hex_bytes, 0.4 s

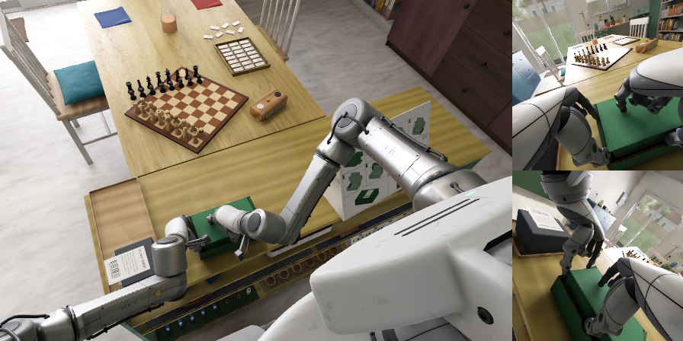R -50 945 430, -10 99 7, -79 -12 61, 42, tips 12 13 134, 15 95 135, 7 47 72, -11 45 64. L -133 952 417, 31 94 14, 46 -2 -89, 38, tips 12 -12 133, 17 -86 135, 7 -47 75, -11 -44 66. Base. Camera 1779, 5 82 58, 100 -6 0

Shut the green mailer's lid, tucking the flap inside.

8157D67A8843807804BC97F678980F7FD85C80A8007FC8107FF7F880D800800800800800800C64800800800800800800800800800800800800800800800
